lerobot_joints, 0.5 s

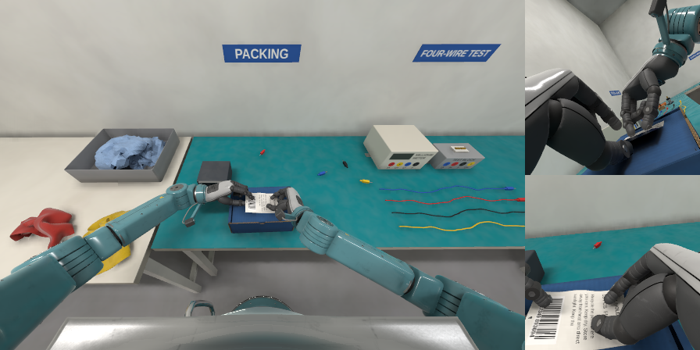R joints 21 30 -58 117 -13 -57 111, 443 -32 97, 30 65 -70, 92 -39 4, 9, tips 16 29 124, 15 63 125, 6 44 75. L joints 37 32 -56 71 -28 56 76, 442 47 109, -2 -82 -57, -21 56 -80, 9, tips 14 -29 124, 16 -61 125, 6 -44 70. Torso joints 344. Base. Head 0 50. Camera 131 0 615, 64 0 -77, 0 -100 0
{"right_j1.pos": 21.2, "right_j2.pos": 29.8, "right_j3.pos": -57.6, "right_j4.pos": 116.8, "right_j5.pos": -13.4, "right_j6.pos": -57.5, "right_j7.pos": 110.7, "right_grip.pos": 10, "right_thumb_x.pos": 15.7, "right_thumb_y.pos": 29.1, "right_thumb_z.pos": 124.1, "right_index_x.pos": 15.1, "right_index_y.pos": 63.3, "right_index_z.pos": 125.4, "right_middle_x.pos": 6.1, "right_middle_y.pos": 43.8, "right_middle_z.pos": 74.7, "left_j1.pos": 37.1, "left_j2.pos": 32.4, "left_j3.pos": -56.4, "left_j4.pos": 70.8, "left_j5.pos": -28.0, "left_j6.pos": 55.6, "left_j7.pos": 76.4, "left_grip.pos": 9, "left_thumb_x.pos": 14.4, "left_thumb_y.pos": -28.7, "left_thumb_z.pos": 123.9, "left_index_x.pos": 15.7, "left_index_y.pos": -61.3, "left_index_z.pos": 125.2, "left_middle_x.pos": 6.5, "left_middle_y.pos": -43.7, "left_middle_z.pos": 70.4, "t1.pos": 343.5, "forward.pos": 0.0, "left.pos": 0.0, "turn_left.pos": 0.0, "pan.pos": -0.1, "tilt.pos": 50.4}

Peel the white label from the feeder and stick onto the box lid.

{"right_j1.pos": 21.0, "right_j2.pos": 30.2, "right_j3.pos": -57.6, "right_j4.pos": 115.6, "right_j5.pos": -13.0, "right_j6.pos": -56.7, "right_j7.pos": 110.7, "right_grip.pos": 9, "right_thumb_x.pos": 13.7, "right_thumb_y.pos": 31.5, "right_thumb_z.pos": 123.9, "right_index_x.pos": 15.1, "right_index_y.pos": 62.1, "right_index_z.pos": 125.0, "right_middle_x.pos": 6.1, "right_middle_y.pos": 43.9, "right_middle_z.pos": 73.8, "left_j1.pos": 37.1, "left_j2.pos": 33.0, "left_j3.pos": -56.2, "left_j4.pos": 70.5, "left_j5.pos": -27.8, "left_j6.pos": 56.3, "left_j7.pos": 76.4, "left_grip.pos": 11, "left_thumb_x.pos": 16.0, "left_thumb_y.pos": -27.7, "left_thumb_z.pos": 124.4, "left_index_x.pos": 15.9, "left_index_y.pos": -60.9, "left_index_z.pos": 125.2, "left_middle_x.pos": 6.5, "left_middle_y.pos": -43.4, "left_middle_z.pos": 73.5, "t1.pos": 343.1, "forward.pos": 0.0, "left.pos": 0.1, "turn_left.pos": 0.0, "pan.pos": -0.1, "tilt.pos": 50.4}
